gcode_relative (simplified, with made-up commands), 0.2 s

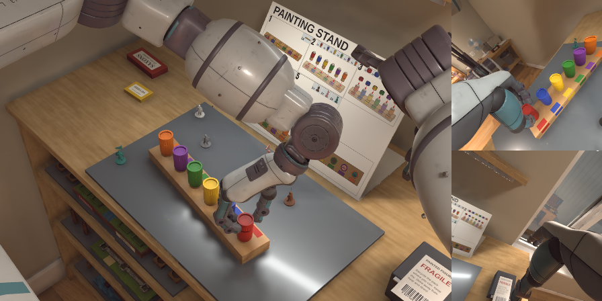R 705 -207 400, 12 1 -99, 99 -10 12, 119, tips 21 -14 152, 30 130 154, 6 130 155. L 558 61 99, 0 0 -100, 91 -42 0, 26, tips 23 -33 153, 35 -78 155, 8 -80 154. Camera 55 -473 997, 46 55 -70, 76 -64 0

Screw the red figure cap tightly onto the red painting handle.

T1 G91 G1 X-0.1 Y0.0 Z0.0
T2 G91 G1 X-0.2 Y-0.5 Z0.8 A0.0 B0.0 C0.5 S25.2
T2 M100 (middle) -0.1 -1.2 0.0
